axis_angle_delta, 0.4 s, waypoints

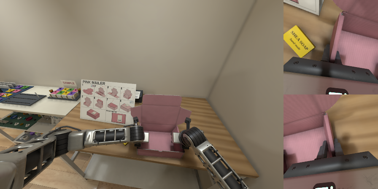R 467 -109 44, 45 8 -89, 16 -99 -1, 22. L 431 112 20, 42 7 -90, 17 -99 0, 9. Base. Camera 122 21 574, 80 20 -57, 24 -97 0

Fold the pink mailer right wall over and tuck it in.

right position: 0.2 -0.5 -1.0; rotation: -0.82 0.57 0.05 1.1; gripper: 0.8
left position: -0.1 0.2 -1.7; rotation: 0.32 -0.92 0.22 1.6; gripper: 0.0
base: 0.0 0.0 0.0
